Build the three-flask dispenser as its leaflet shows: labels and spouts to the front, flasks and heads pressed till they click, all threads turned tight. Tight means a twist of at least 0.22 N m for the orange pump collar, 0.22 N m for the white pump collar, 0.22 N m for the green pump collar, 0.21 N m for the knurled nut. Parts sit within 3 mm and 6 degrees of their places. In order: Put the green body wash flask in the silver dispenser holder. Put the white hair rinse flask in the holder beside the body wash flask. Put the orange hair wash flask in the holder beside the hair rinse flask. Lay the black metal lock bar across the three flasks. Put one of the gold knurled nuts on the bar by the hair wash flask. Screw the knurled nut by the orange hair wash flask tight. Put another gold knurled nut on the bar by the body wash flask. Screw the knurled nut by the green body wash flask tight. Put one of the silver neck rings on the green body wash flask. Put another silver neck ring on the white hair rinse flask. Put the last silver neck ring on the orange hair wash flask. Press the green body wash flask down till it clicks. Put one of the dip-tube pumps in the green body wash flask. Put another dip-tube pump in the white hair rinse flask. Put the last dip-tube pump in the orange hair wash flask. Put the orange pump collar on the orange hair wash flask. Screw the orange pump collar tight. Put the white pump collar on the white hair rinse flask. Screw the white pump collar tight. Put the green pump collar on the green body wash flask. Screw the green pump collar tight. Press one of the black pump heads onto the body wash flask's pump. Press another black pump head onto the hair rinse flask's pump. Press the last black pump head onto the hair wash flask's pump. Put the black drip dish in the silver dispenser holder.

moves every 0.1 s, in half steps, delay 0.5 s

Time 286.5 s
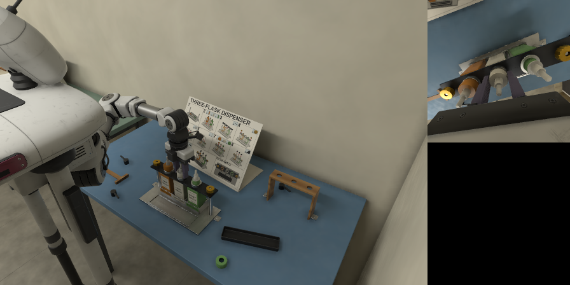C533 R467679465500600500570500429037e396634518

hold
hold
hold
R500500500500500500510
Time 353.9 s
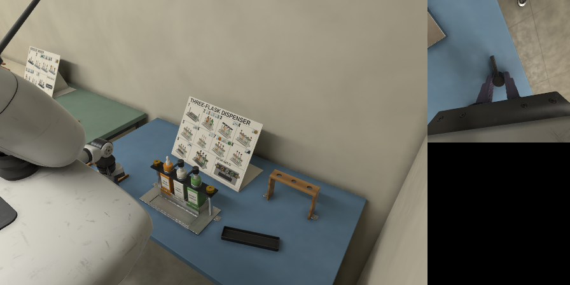C533 R392713474499600500424500435024e359640392

hold
R502478499500504500500e498494496
R504452500500510500500e498486495
R518426501500526500500e502468499
R533414500500540500500
R553414500499550498500
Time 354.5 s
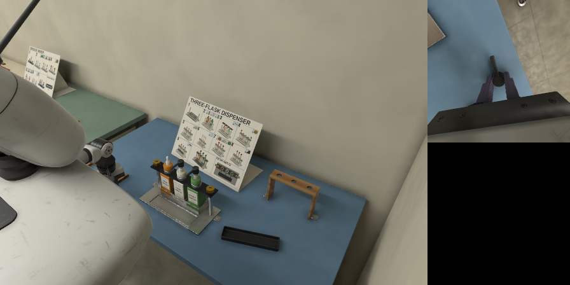C533 R392713474499600500424499435023e359640392

R566418501499552498500
R577430500497550499500
R581436501500550500500
R588442500500552500500
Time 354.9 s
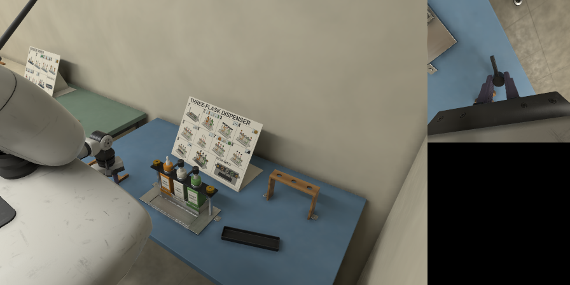C533 R394703474499600500417500445023e359637392

R589444502500552500500
R590446501497550499500
R589446502497550499500
R589446502500550500500
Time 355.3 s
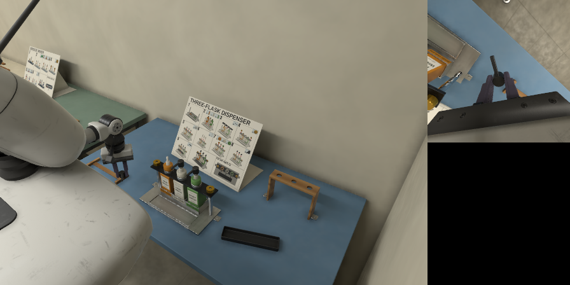C533 R406688474500600500404500473023e362629396

R588446500500550500500
R590446501500550500500
R586452501499548498500
R571472501499534498500
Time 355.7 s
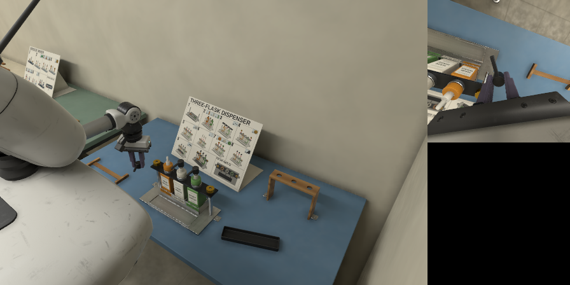C533 R426675475500600500401500514023e369623404

R548492500500518500500
R526502499500508500500
R509502500
hold
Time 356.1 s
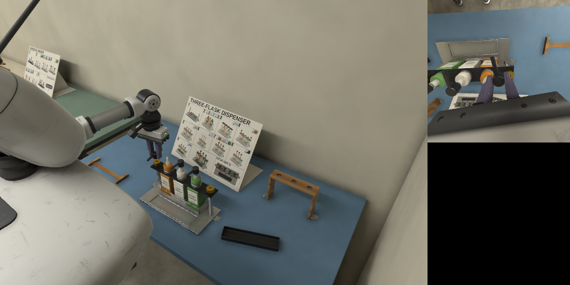C533 R444664475500600500412500548023e379619412

hold
R500510500
R500520500502500499500
R497526499
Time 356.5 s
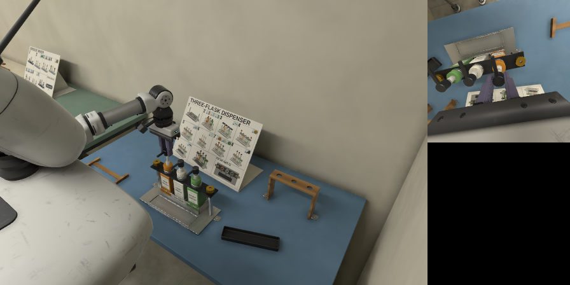C533 R453662475500600500419500559023e386617418

R497524499
R500526500
R500530500
R500526500
hold
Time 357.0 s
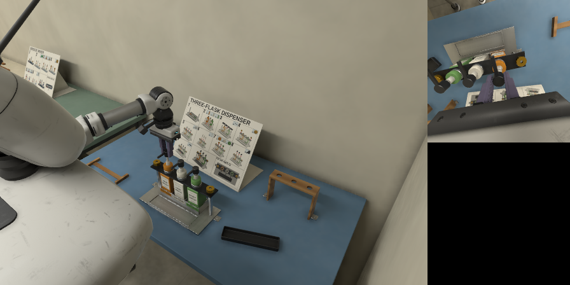C533 R453664475500600500419500559023e385618418

hold
R500514500
R500510500
R500506500
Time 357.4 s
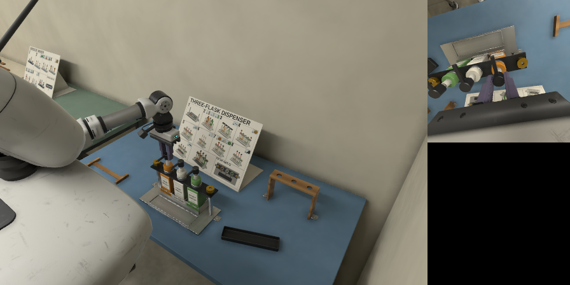C533 R453667475500600501419500559023e384620418

R500504500498500501510
hold
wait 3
R500498500
hold
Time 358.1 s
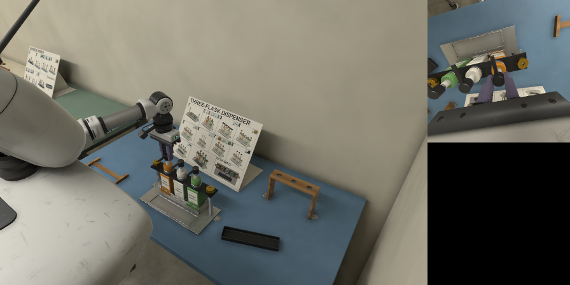C533 R453668475500600501419500559023e384620418

hold
hold
R500474500
R504446498500502500500
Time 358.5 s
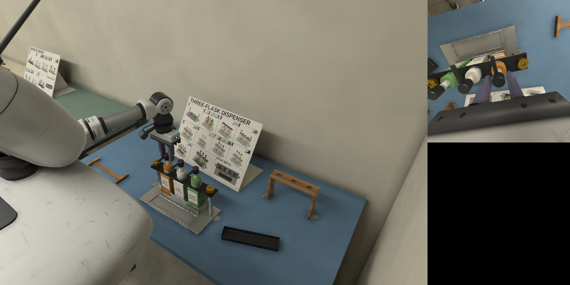C533 R453668475500600500419500559033e384620418

R517420488500510500500
R533416472500518500500
R557440452500526500500
R576474435500530500500
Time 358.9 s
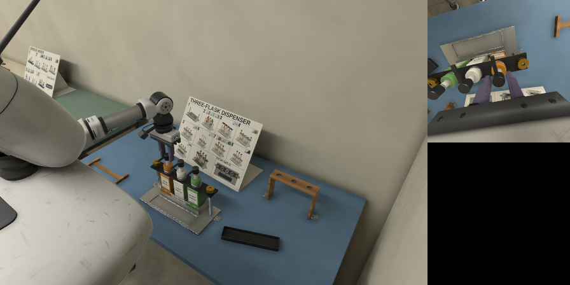C533 R453668475500600500419500559033e384620418

R588506427498532501500
R590522427498530501489e537510527
R588530427500530500500
R588530427499530498500
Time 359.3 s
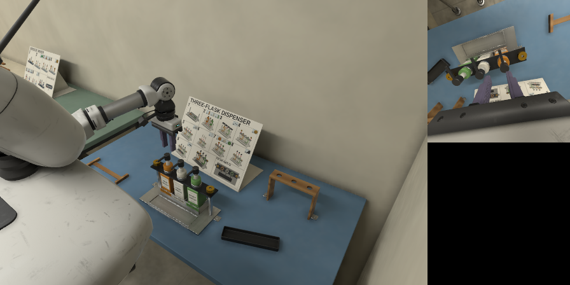C533 R457652471500600501424500565033e387614417

R588530427499530498500
R588532427499530498500
R586532428500532500500
R586532428500532500500
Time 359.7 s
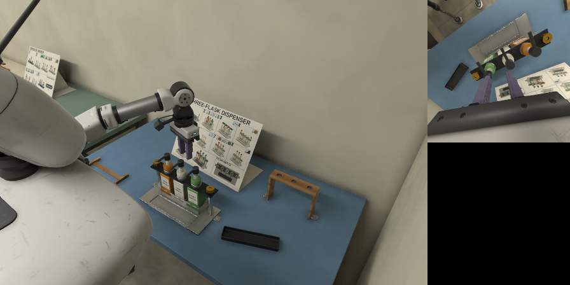C533 R475653457500600500440500580033e394612421

R586536428500530500500
R584540429497530499500
R581546433497532499500
R580552433500532500500
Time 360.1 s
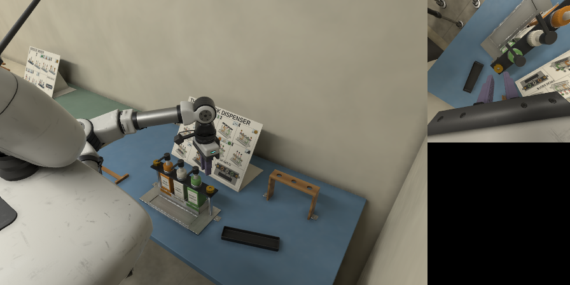C533 R493660443500600500459500591022e404614427

R577562437500530500500
R571570439500530500500
R564578447499530498500
R557588452499530498500
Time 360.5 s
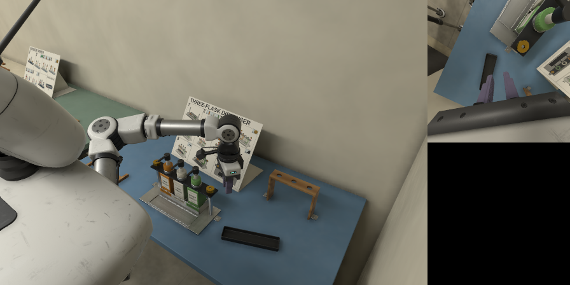C533 R509666430500600500477500597022e420615433

R545598464499530498500
R533602472499530498500
R517588484499522498500
R507566492502514499500
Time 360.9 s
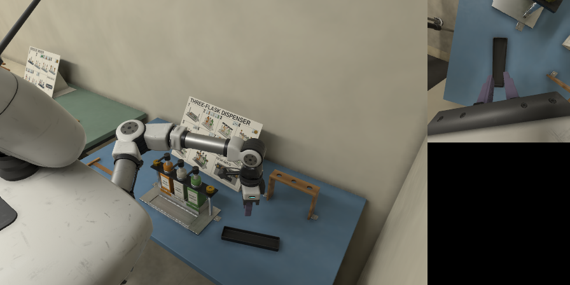C533 R526681416499600500502500600022e437620436

R502536499
hold
hold
hold
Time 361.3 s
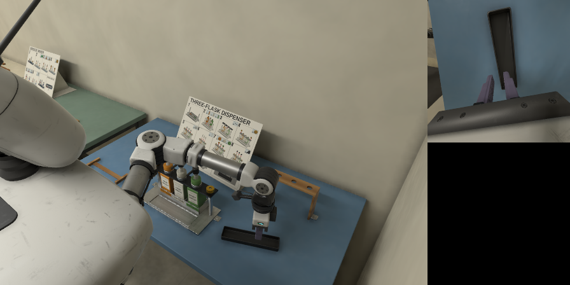C533 R535698409500600500520500598022e450630438

R502510499497498499500
R504520498
R502526499
R502522499
R500514500
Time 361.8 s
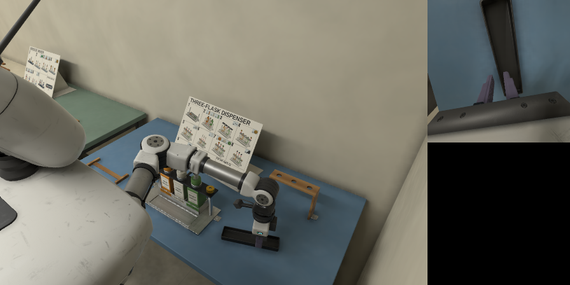C533 R536707408500600501526499597022e452635438

hold
hold
hold
R500500500500500500478
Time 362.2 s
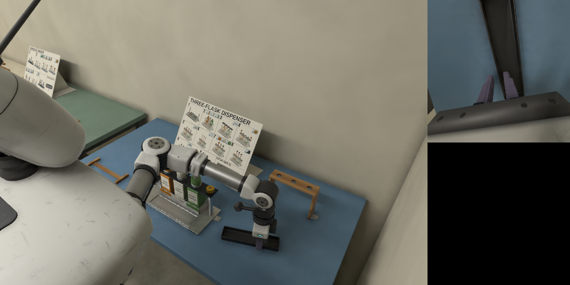C533 R536710408500600499525501597022e452637438

hold
hold
hold
hold
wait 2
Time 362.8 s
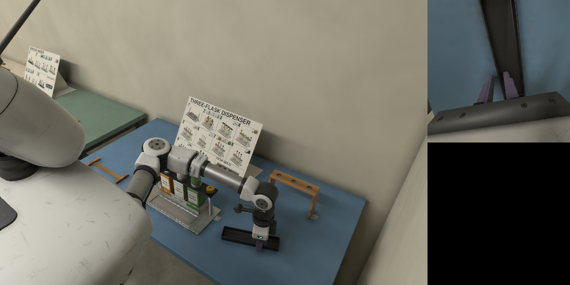C533 R536712408500600499525500597022e453637438

hold
R494476501500502500500
R480454500500504500500e475480503
R446448496500508500500e447478504
R412462494500510500500
R390478495500512500500
